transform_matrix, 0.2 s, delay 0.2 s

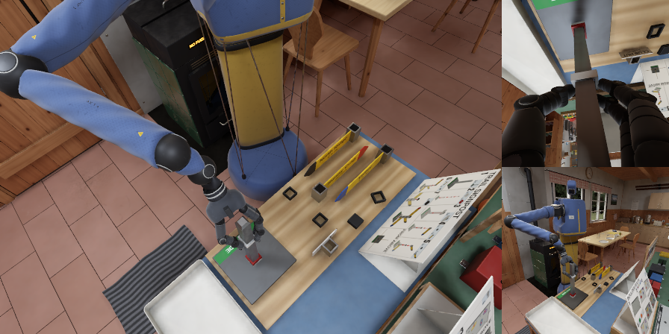R 818 -294 1031, 50 22 -84, -22 97 13, 34, tips 0 -29 177, 15 31 179, -15 24 177. Base. Camera 1137 -294 1922, -52 8 -85, 30 95 -10
matrix: -0.838 -0.219 0.500 0.818 -0.118 0.967 0.225 -0.294 -0.533 0.129 -0.836 1.031; gripper: 0.034; thumb: 0.000 -0.029 0.177; index: 0.015 0.031 0.179; middle: -0.015 0.024 0.177
base: 0.000 0.000 0.000

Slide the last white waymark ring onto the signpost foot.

matrix: -0.835 -0.219 0.505 0.817 -0.117 0.967 0.227 -0.294 -0.538 0.130 -0.833 0.945; gripper: 0.017; thumb: 0.000 -0.020 0.174; index: 0.015 0.019 0.176; middle: -0.015 0.021 0.176
